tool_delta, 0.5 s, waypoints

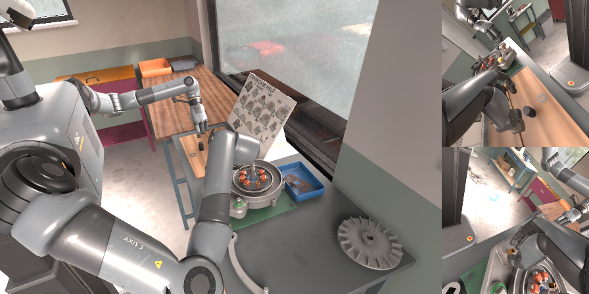R -51 572 577, 1 100 -1, -72 2 69, 21, tips 17 28 124, 25 65 124, 6 65 124, -13 41 66. L -150 599 964, -1 100 1, -36 -1 93, 21, tips 17 -20 108, 26 -72 109, 6 -44 75, -13 -40 67. Base. Camera 702, -5 58 82, 100 8 0

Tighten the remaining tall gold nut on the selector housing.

R500500512500500500501t500499499i500501500m500500500r500500500 L501501500500500500501t500501500i500500500m500501500r500500499 B500500500
